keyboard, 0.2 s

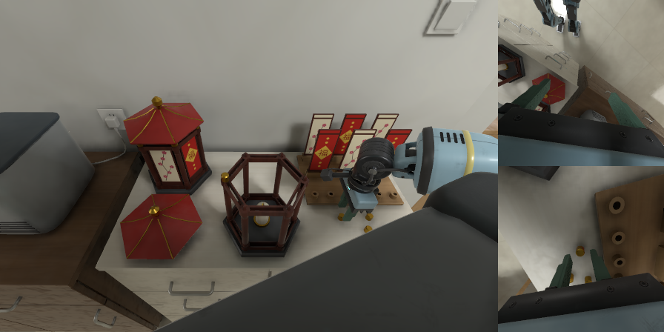R 275 538 347, 0 100 1, 0 -1 100, 35. L -299 207 49, 0 100 0, -92 0 -39, 110. Base. Head -23 46. Camera 578, 0 72 70, 100 0 0

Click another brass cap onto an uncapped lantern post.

R> f12 s1
